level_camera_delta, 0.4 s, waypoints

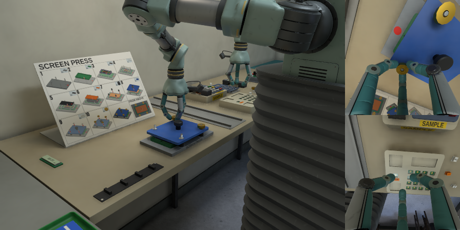R 307 309 1320, 0 100 0, 92 1 40, 38, tips 0 -27 147, 23 13 147, -24 14 147. L 12 371 1016, 0 100 0, 37 -1 -93, 22, tips 0 18 146, 16 -9 147, -17 -10 146. Base. Camera 1229, 0 34 94, 100 0 0

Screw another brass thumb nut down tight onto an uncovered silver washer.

R499500500501501500501t500500500i501500500m500500500 L500500501500473500506t500503500i503498500m497498500 B500500500
